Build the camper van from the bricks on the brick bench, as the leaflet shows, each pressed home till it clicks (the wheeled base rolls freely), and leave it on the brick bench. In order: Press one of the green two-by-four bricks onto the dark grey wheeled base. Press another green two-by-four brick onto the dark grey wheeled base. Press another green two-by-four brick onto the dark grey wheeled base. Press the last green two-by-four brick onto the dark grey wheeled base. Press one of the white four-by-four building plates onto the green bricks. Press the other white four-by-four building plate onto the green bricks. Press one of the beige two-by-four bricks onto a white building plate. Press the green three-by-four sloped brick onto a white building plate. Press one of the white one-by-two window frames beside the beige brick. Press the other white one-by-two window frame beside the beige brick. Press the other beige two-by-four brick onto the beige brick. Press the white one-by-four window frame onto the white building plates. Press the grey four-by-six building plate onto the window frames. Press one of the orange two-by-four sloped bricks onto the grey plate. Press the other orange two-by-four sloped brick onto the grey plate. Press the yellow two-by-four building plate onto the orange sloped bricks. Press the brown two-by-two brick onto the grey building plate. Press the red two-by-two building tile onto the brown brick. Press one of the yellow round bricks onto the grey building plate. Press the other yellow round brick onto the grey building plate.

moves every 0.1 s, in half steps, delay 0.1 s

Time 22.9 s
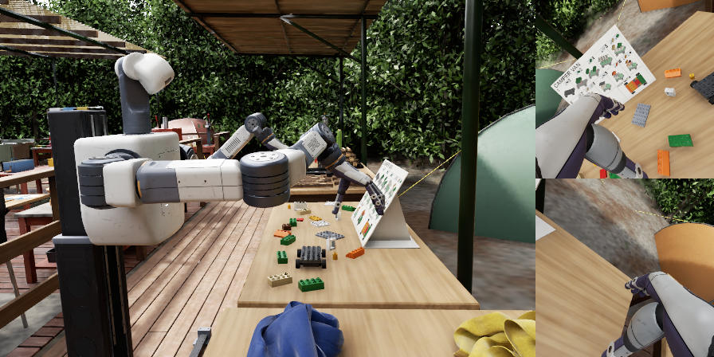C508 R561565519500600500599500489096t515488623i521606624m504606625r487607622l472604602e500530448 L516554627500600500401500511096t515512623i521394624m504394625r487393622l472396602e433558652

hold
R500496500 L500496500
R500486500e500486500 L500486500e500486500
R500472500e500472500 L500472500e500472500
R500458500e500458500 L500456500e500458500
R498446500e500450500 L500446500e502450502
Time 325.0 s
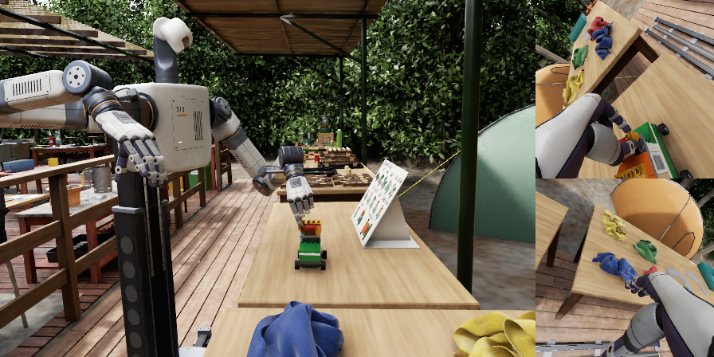C508 R437528449500600500588500453096t515488623i521606624m504606625r487607622l472604602e336489477 L524582553520598498507501600004t517468624i517442626m507455564r490458557l478459551e500563651

L504512498
L502510500
hold
Lt499491498
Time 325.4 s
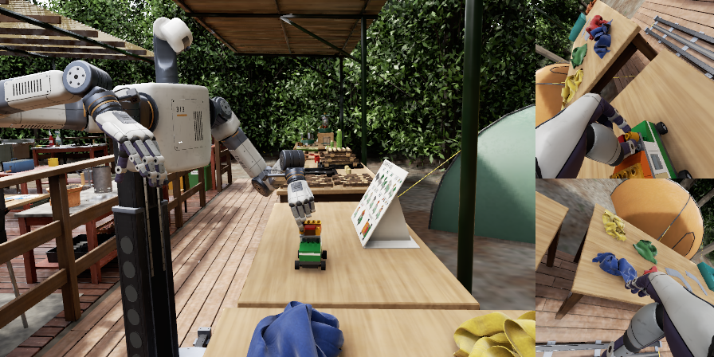C508 R437528449500600500588500453096t515488623i521606624m504606625r487607622l472604602e336489477 L525584553520598498507501600004t517468624i517442626m507455564r490458557l478459551e499564652

L500502500
hold
hold
hold
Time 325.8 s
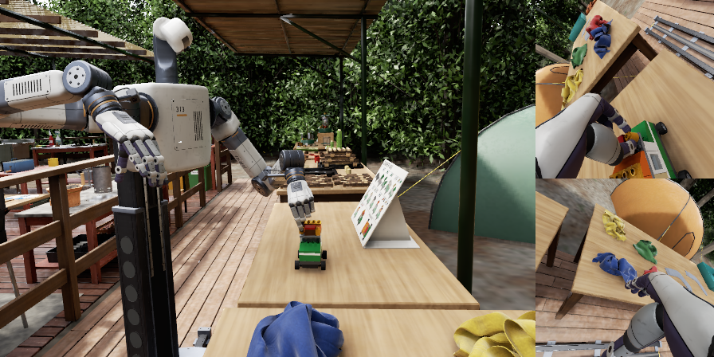C508 R437528449500600500588500453096t515488623i521606624m504606625r487607622l472604602e336489478 L525584553520598498507501600004t516468624i517442626m507455564r490458557l478459551e499564652

hold
L498500500
L496496500
hold
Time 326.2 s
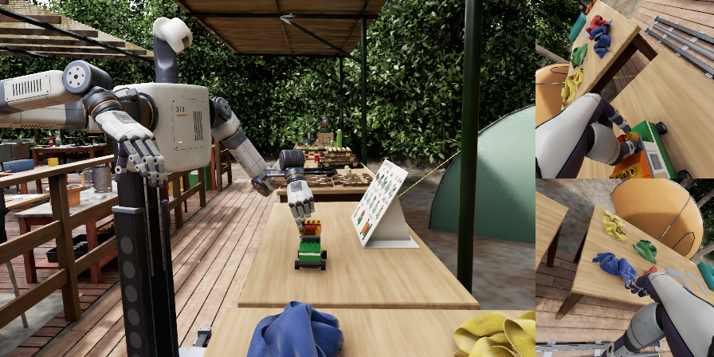C508 R437528449500600500588500453096t515488623i521606624m504606625r487607622l472604602e336489478 L525584553520598498507501600004t515468624i517442626m507455564r490458557l478459551e499564652

L500496498
L504498498
L506500498
L504504500
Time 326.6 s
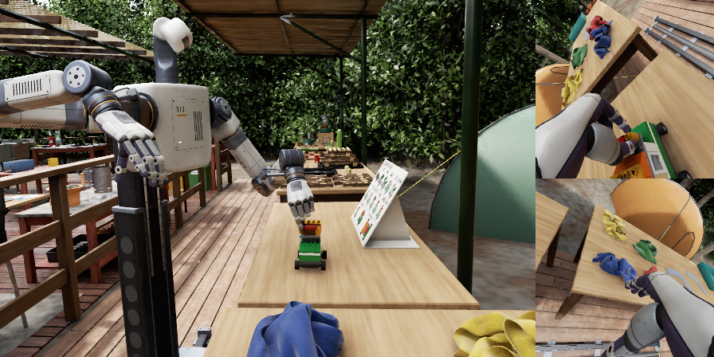C508 R437528449500600500588500453096t515488623i521606624m504606625r487607622l472604602e336489477 L525584553520598498507501600004t515468624i517442626m507455564r490458557l478459551e499564651

L504508500
hold
Lt502491497
hold
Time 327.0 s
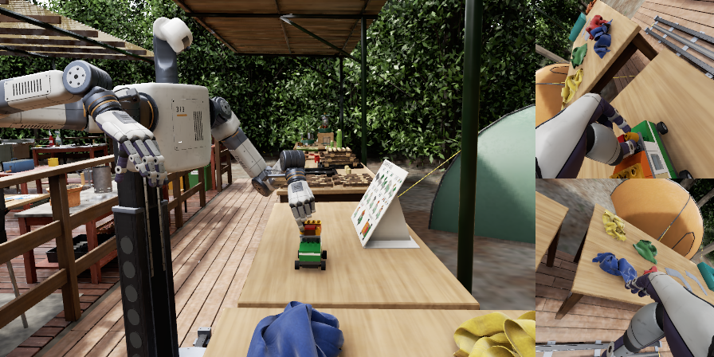C508 R437528449500600500588500453096t515488623i521606624m504606625r487607622l472604602e336489477 L525584553520598498507501600004t515468624i517442626m507455564r490458557l478459551e499564652

hold
hold
Lt502489497i501511497
L500504500t503484495i502516494
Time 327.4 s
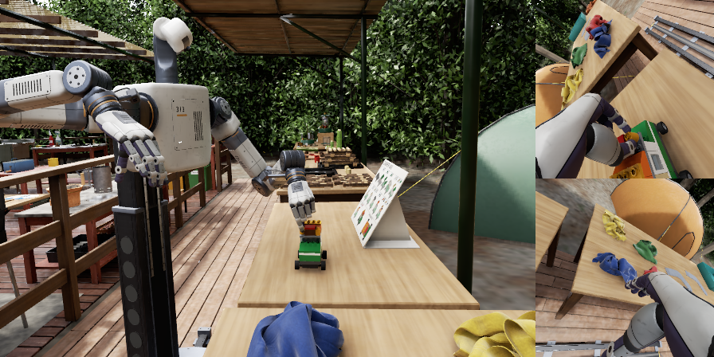C508 R437528449500600500588500453096t515488623i521606624m504606625r487607622l472604602e336489477 L525584553520598498507501600004t516468624i517442626m507455564r490458557l478459551e499564652

L500506500t502482494i502518493
L500508500r500499499
L500508500l500499500
L500508500m500500499
